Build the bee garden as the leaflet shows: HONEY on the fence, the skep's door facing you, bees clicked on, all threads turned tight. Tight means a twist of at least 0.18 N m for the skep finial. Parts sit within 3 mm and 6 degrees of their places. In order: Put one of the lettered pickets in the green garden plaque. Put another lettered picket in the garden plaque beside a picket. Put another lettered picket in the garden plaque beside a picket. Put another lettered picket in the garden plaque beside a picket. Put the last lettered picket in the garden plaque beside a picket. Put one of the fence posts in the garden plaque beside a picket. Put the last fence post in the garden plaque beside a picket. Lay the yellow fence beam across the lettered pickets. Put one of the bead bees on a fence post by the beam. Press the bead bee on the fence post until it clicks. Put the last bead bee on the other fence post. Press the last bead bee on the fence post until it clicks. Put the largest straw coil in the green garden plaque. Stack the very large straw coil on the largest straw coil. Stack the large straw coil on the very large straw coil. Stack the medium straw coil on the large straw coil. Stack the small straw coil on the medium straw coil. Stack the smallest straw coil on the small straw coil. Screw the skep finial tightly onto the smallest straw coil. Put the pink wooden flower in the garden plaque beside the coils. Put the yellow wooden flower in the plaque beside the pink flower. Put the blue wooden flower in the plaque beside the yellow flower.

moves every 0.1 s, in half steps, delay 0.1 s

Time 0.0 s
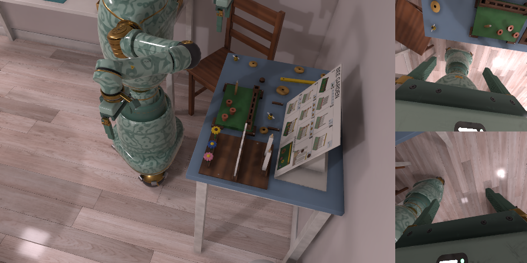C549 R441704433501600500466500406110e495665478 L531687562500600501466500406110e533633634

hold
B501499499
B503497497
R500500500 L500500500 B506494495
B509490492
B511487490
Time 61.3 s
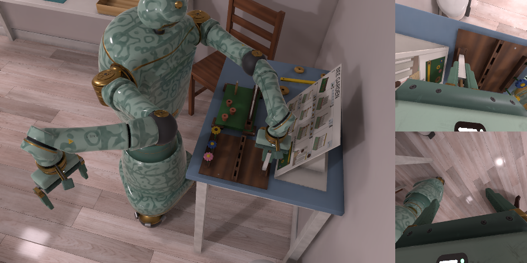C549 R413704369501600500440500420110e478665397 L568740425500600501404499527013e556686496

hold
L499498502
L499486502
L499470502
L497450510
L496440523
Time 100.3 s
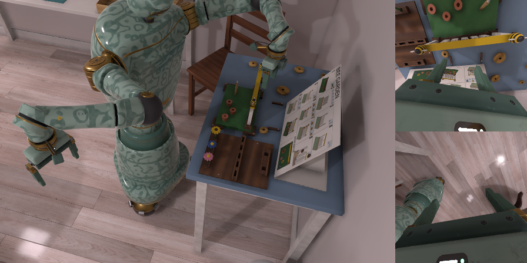C549 R402704387501600500440500420110e467666415 L576713501500600500553500585065e568663571

L556544575502434501500
L556544575502434501504
L557542574500434500500
L555542573501434498500e492514551
L555544573501434498500e492512543
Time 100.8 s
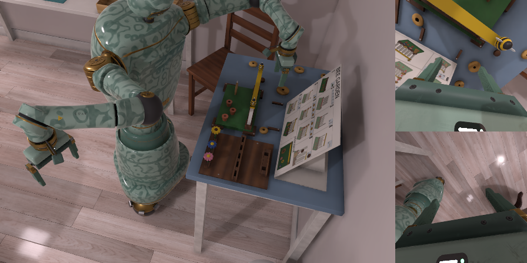C549 R402704387501600500440500420110e467665415 L592725521499600500491500600086e568669588

L555542570500436500500
L549548564500442500500
L539552552501454498500
L524556534501470498500
L512556519500484500500
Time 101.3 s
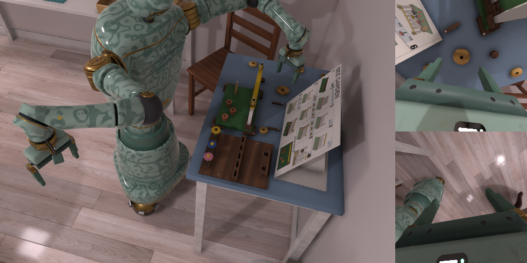C549 R402704387501600500440500420110e467666415 L605739538499600500441500581086e566674598

L505542507500494500500
L501526503
hold
L498502499
hold
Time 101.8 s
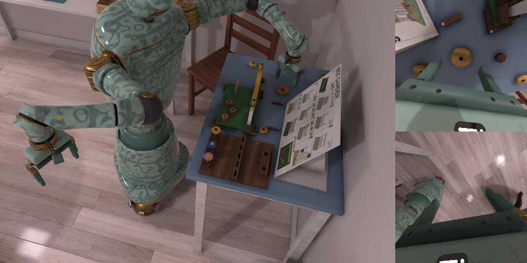C549 R402704387501600500440500420110e467666415 L606747539499600500438500578086e566678598

hold
L499506502
L499514502500498500500
L498526499
L499536497500498500500
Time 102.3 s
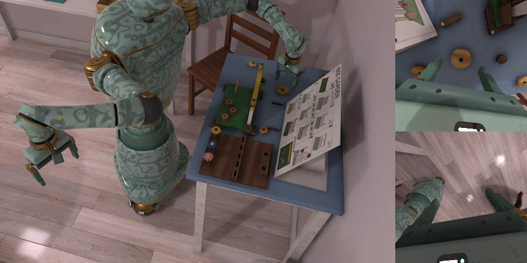C549 R402704387501600500440500420110e467666415 L606750539499600500437500578086e566679598

L498540499
L499536502
L499526502
L498516499501500498483e500498496
L500506500
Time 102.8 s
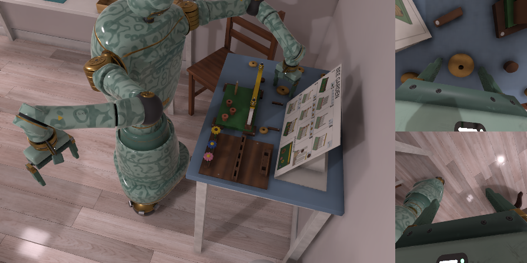C549 R402704387501600500440500420110e467666415 L605759539499600500436499577080e567683596

L500500500
hold
L500500500500500500460
L500498500500500500460
L497498501500500500490
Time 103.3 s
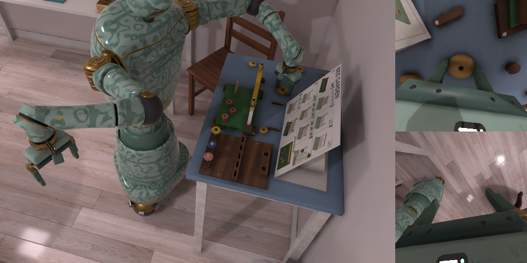C549 R402704387501600500440500420110e467666415 L606760539500600501436499577059e567682595

L497498501498500499490
L499496502498500499490
L500482500500498500500
L497464498
L486434497500494500500
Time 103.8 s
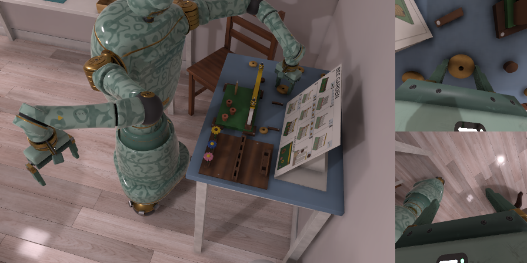C549 R402704387501600500440500420110e467666415 L605757539500600500436500577059e567682596

L477406496500488500500
L464392495501480503500
L452388491501474503500
Re498500499 L448388491502470501500e485444510
L446390490502468501500e484444507
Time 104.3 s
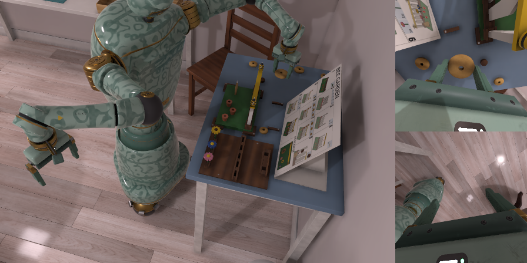C549 R402704387501600500440500420110e467666415 L596730537501600500423501564059e564673601

L438402488501464503500e485448503
L427418486501458503500e483448502
L409448483501450503500e483454502
L392478480501440503500e484460500
L387504480501436503500e492476493
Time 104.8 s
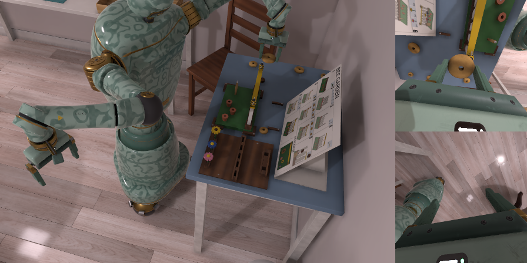C549 R402704387501600500440500420110e467666415 L576710533501600500404501528059e559658603

L390524479501436503500e500486488
L404552483501446503500
L425574487499458502500
L452578491499474502500
L472572496499486502500
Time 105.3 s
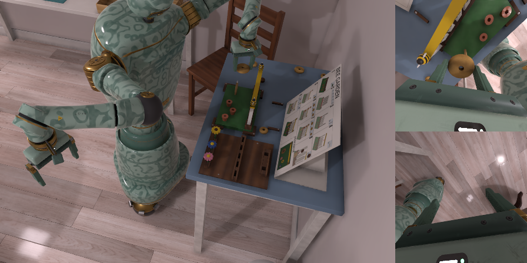C549 R402704387501600500440500420110e467666415 L551722529500600502402501479059e560655599

L488552498497492501500
L494532499
L496514500
L499504502
hold
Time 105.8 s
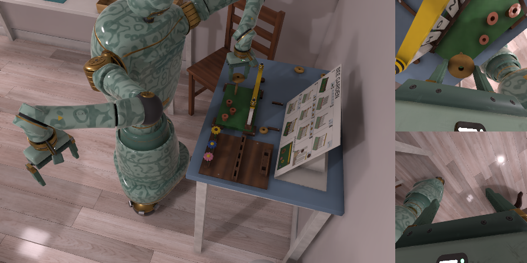C549 R402704387501600500440500420110e467666415 L549733528500600501403500474059e563659596

hold
L500502500502502501500
L500506500503502502500
L500510500
L499514502
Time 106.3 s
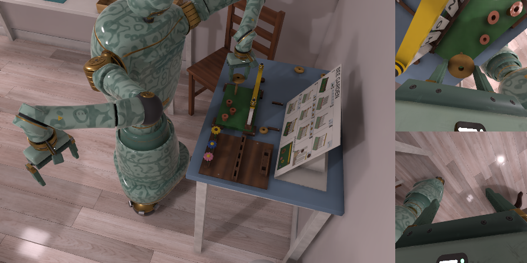C549 R402704387501600500440500420110e467666415 L549734528499600502403499475059e563660595

L499516502
L498514499
L498514499
L499514502
L499514502
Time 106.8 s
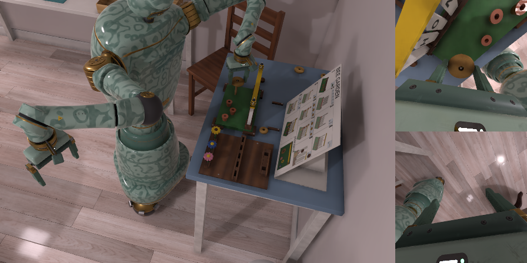C549 R402704387501600500440500420110e467666415 L549738528499600502403499475059e564662594

L500516500
L500520500
L499526502
L499534502
L500540500
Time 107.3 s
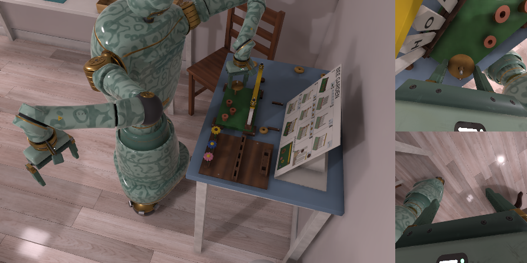C549 R402704387501600500440500420110e467666415 L549744528499600502403499475059e565665593

L500540500
L497538501e508538498
L499530502
L502518501
L500510500
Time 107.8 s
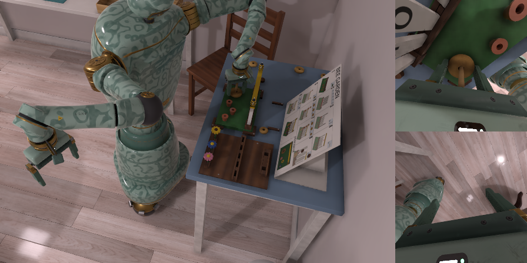C549 R402704387501600500440500420110e467666415 L549754528499600502403499475059e567672592

L499506502
L499504502
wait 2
L500502500
L500500500500500500517
hold
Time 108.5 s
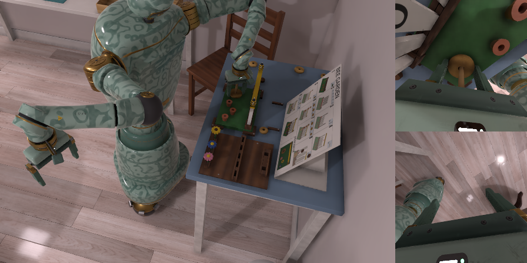C549 R402704387501600500440500420110e467666415 L549755528499600502403500475060e568673591

hold
hold
L499496502
L499482502
L500464500
L500434500
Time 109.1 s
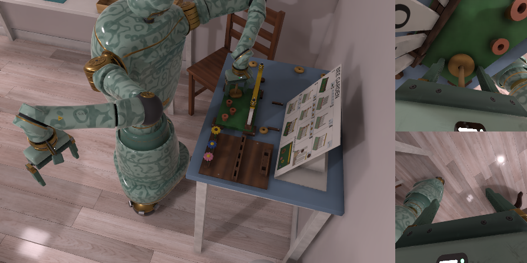C549 R402704387501600500440500420110e467666415 L549754528499600502403500475076e567672592

L504404500500500500503
L507388499500498500500
L511382501
L521386500500496500500
L534396501500494500500
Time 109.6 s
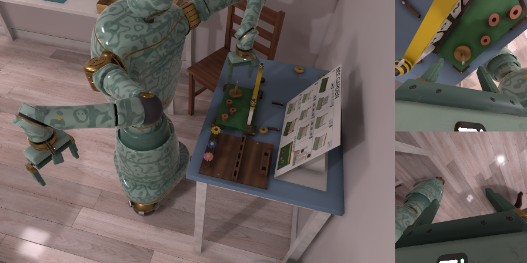C549 R402704387501600500440500420110e467666415 L551728528499600501403500474079e562660598

L559422501498490499500
L587450501497486498503
L609476502497482498500
L618494502495478497500
L621504502495478497500
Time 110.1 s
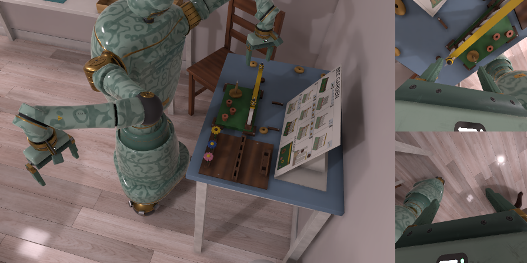C549 R402704387501600500440500420110e467666415 L570710528500600498407499464082e560656601

L623512503496480495500e513508477
L620522503494480494500
L618530502494480494500
L618538502494480494500
L616542501495480493500
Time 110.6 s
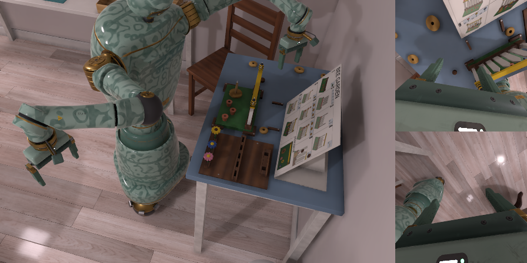C549 R402704387501600500440500420110e467666415 L603714528502600493416498446082e564660594

L614548502495480493500
L606556503495482493500
L589574505497484494500
L570588503498488495500
L543586501498492495500
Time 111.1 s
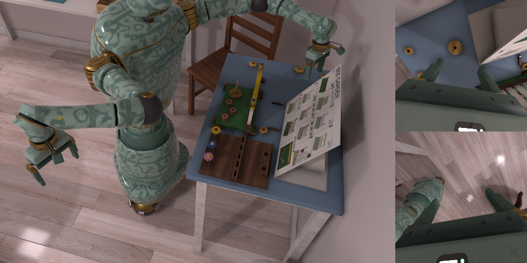C549 R402704387501600500440500420110e467666415 L632729529507599490426498433082e570672577

L522574501
L509550500
L503530499499498497500
L500514500
hold
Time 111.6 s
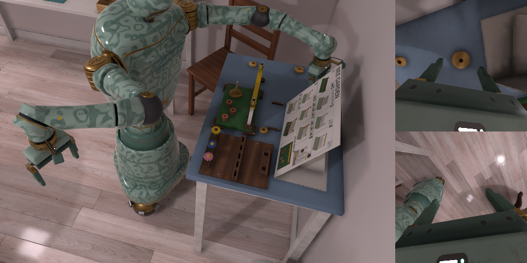C549 R402704387501600500440500420110e467666415 L638746529509599489429499430082e571682570

hold
hold
L500506500
L500514500e499498493
L497526501e504506493
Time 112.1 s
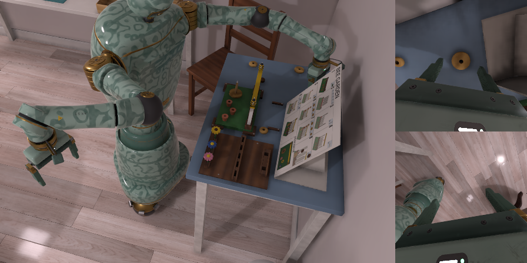C549 R402704387501600500440500420110e467666415 L638748529510599489429499430082e571683570

L497536501
L497542501
L500536500
L498524499
L498516499500500500482
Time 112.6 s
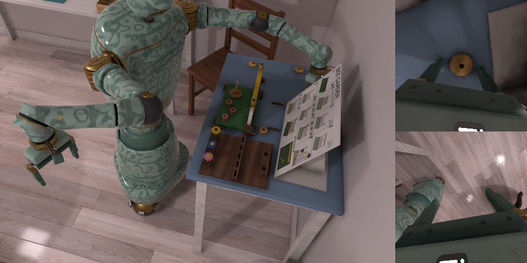C549 R402704387501600500440500420110e467666415 L638758529510599490429499430082e571687568

hold
L499502502
hold
L499500502500500500460
L500500500500500500460
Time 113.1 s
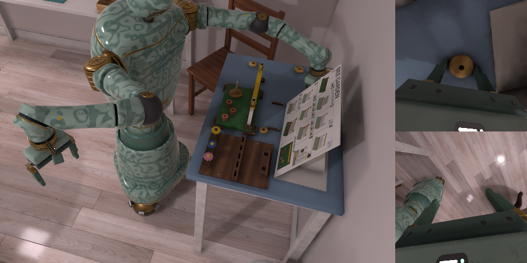C549 R402704387501600500440500420110e467666415 L638759529510599489429499430053e571688568

L500498500500500500490
L497498501500500500490
L499496502500500500490
L499484502
L498464499
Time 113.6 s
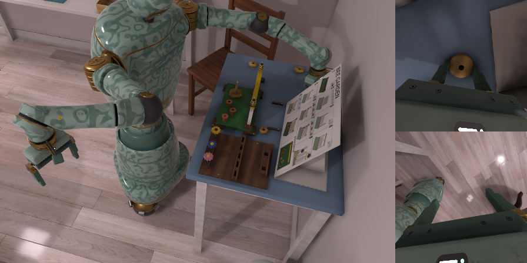C549 R402704387501600500440500420110e467666415 L638759529509599490429499430052e571688568

L494434499
L484410500500498500500
L464400503500494500500e494430552
L442404502500490500500
L419420500501486503500
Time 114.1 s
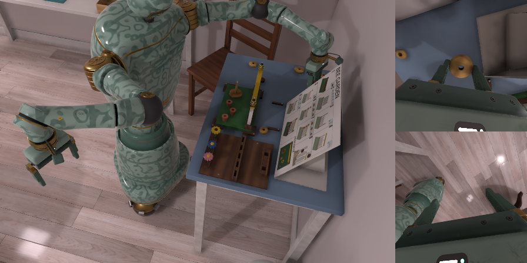C549 R402704387501600500440500420110e467666415 L632738529511599490431500427052e570676577

L403436500501484503500
L395442498501484503500
L393444499501484503500
L393446499501482503500
L394446500501482503500
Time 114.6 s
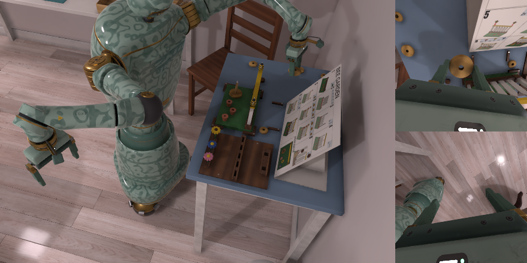C549 R402704387501600500440500420110e467666415 L606721529513599492443501418052e564663595

L393450499501482503500
L391456498501482503500e482476520
L385470500501480503500e487486515
L384486499501480503500e490486510
L384508499501482503500e497494501
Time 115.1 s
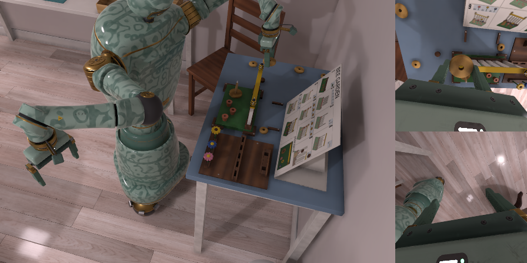C549 R402704387501600500440500420110e467666415 L576710528514599494459501409052e559656603

L390530500501482503500e502496492
L409556499500484504500e509504484
L431574500501488503500
L453576501
L472566500499498502500
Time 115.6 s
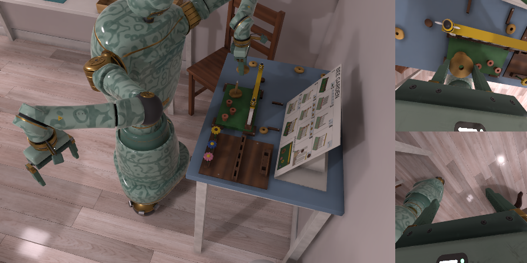C549 R402704387501600500440500420110e467666415 L551723528514599498473502404052e560656600

L487548499499498502500
L495530502
L497512501
hold
hold
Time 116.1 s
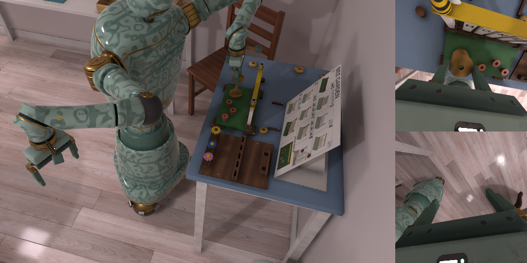C549 R402704387501600500440500420110e467666415 L549732528513599497474501404052e563660596

L500504500
L500508500499500502500
L497510501
L497512501
L500514500
L500516500
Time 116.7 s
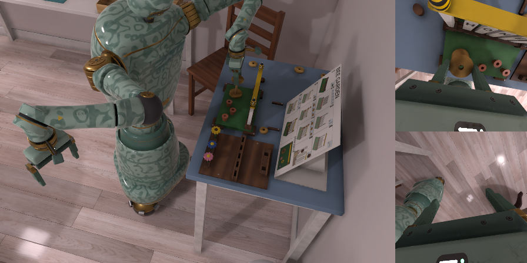C549 R402704387501600500440500420110e467666415 L549735528513599497474500404052e563661596

L500514500498500499500
L499514502
L499520502
L500526500
L498534499
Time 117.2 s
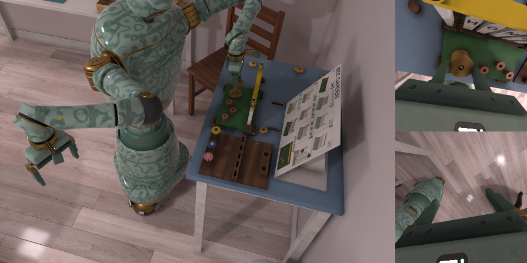C549 R402704387501600500440500420110e467666415 L549740528513599496474500404052e564664595

L499538502
L499538502
L499532502
L500522500
L498514499
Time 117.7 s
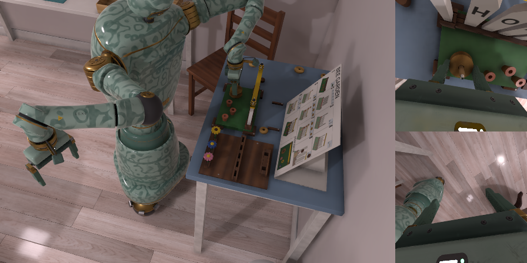C549 R402704387501600500440500420110e467666415 L549750528513599497474500404052e566670593

L497508501
L499506502
hold
hold
hold
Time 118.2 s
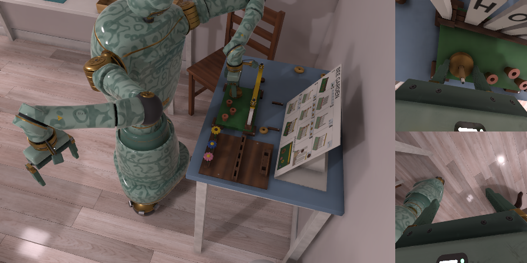C549 R402704387501600500440500420110e467666415 L549752528513599496474500404052e567671592

L500500500500500500500
hold
hold
hold
L499500502500500500519
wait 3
L500494500
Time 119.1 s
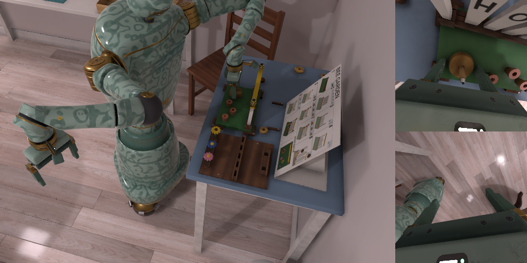C549 R402704387501600500440500420110e467666415 L549752528513599496474500404071e567671592

L500480500
L503460502
L511432509501500503500
L523410516
L537402523
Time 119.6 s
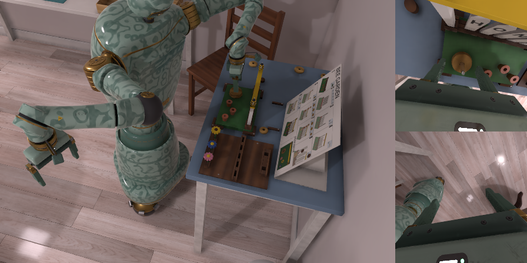C549 R402704387501600500440500420110e467666415 L551741529512599496474500404071e565667596

L549402528502500501503
L554404530
L560410536502500504500
L572426543502500504500e482510536
L584448550502500504500e490522526
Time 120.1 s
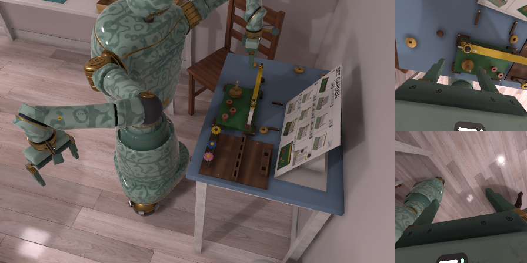C549 R402704387501600500440500420110e467666415 L565715538510599496473499404074e557662611

L592478557502500504500e492524523
L596504559502498504500
L596524559503498502500
L597536557503500502500
L595544556502500504500
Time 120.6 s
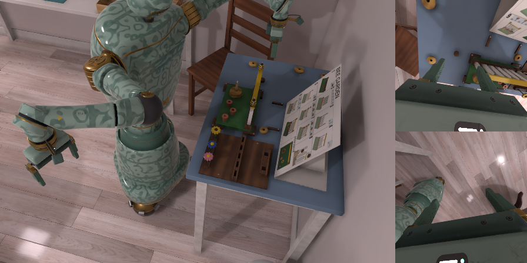C549 R402704387501600500440500420110e467666415 L590714552505600497473499404074e555669617

L592548557503500502500
L590548556503500502500
L589548555
L590548556502500501500
L589550555502500501500
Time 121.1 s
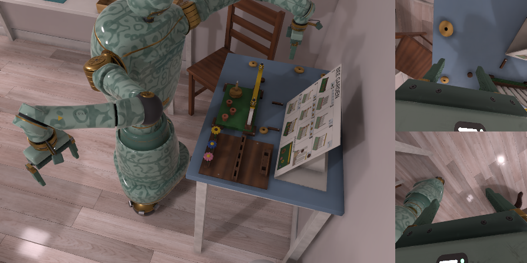C549 R402704387501600500440500420110e467666415 L616727567501600499473499404074e558673614

L582558551502500501500
L566564542502500501500
L543564526503498499500
L523556516
L509540508e507510488
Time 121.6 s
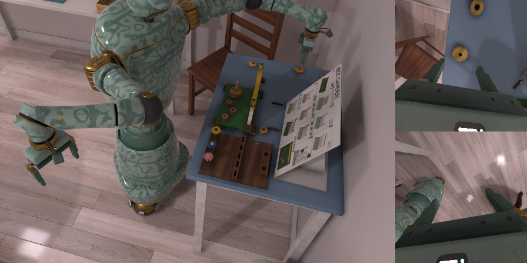C549 R402704387501600500440500420110e467666415 L633743577498600499474499403074e565679601

L503524502
hold
L499502502
L499500502
hold
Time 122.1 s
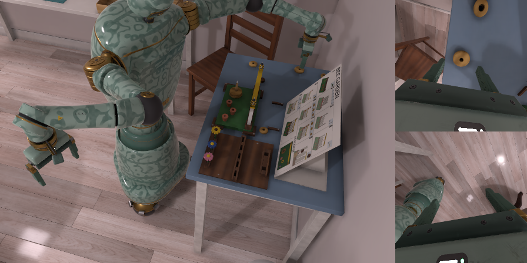C549 R402704387501600500440500420110e467666415 L634747578499600500474500403074e566681599

L500502500
L498508499
L497516501
L497530501
L497538501
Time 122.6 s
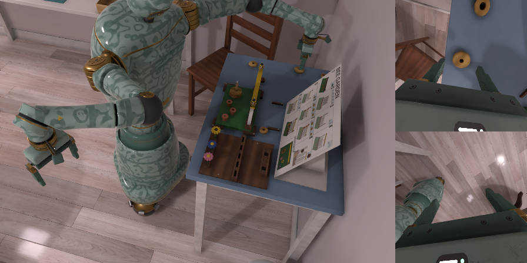C549 R402704387501600500440500420110e467666415 L633750578499600500474500403074e566681599

L498540499500502500500
L500534500
L499524502
L499512502500500500485
L499506502
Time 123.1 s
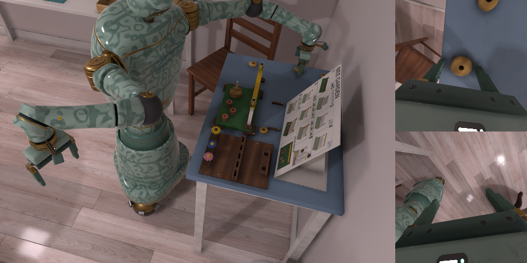C549 R402704387501600500440500420110e467666415 L633760578499600500473500404069e567686597

hold
hold
L500498500500500500460
L500498500500500500460
L498500499500500500490
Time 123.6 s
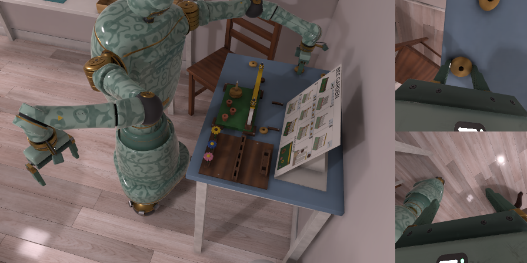C549 R402704387501600500440500420110e467666415 L633760578499600500473500404047e567686597

L497500501500500500490
L497494501500500500490
L497478501
L490458494
L472434484
